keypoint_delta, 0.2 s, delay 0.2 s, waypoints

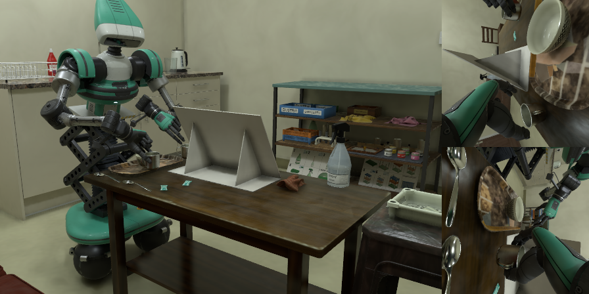R -273 387 1519, 66 75 3, -6 1 100, 50, tips 15 13 125, 24 76 125, 6 79 125, -10 41 57, -22 41 52. L -198 374 1827, 61 74 29, -42 -1 91, 83, tips 15 2 125, 24 -96 125, 6 -96 125, -10 -40 66, -21 -39 60. Base. Camera 1092, 0 22 98, 100 0 0

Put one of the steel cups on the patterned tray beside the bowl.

R409500578500501515501500487t501518498i499491499m500490498r500501499l501499501 L500499500498501504502501496t500500500i500500500m500500500r500499500l500500499 B500500500
